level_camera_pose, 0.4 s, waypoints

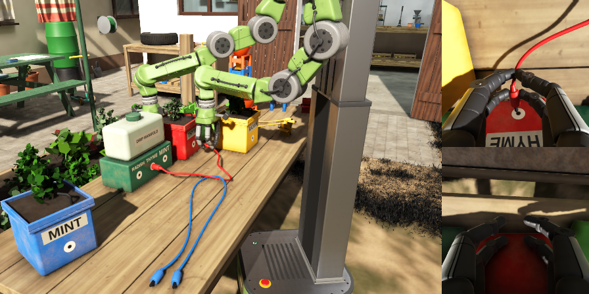R -259 501 1288, 10 99 -4, 36 0 93, 26, tips 18 -21 147, 18 21 146, -18 21 147, -18 -22 147. L -48 491 1202, 3 100 -1, -49 1 -87, 0, tips 19 4 146, 18 -6 147, -18 -16 146, -18 12 145. Base. Camera 542, 0 38 92, 100 1 0
R435625572510599496536500593026t500500500i500500500m500500500r500500500 L488623550503600499451501413000t500500500i500500500m500500500r500500500 B500500500

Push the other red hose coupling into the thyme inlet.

R435625572509599496536501593026r500499500 L487622550504600498453500412000t500474483i500537472m500537477r500465479
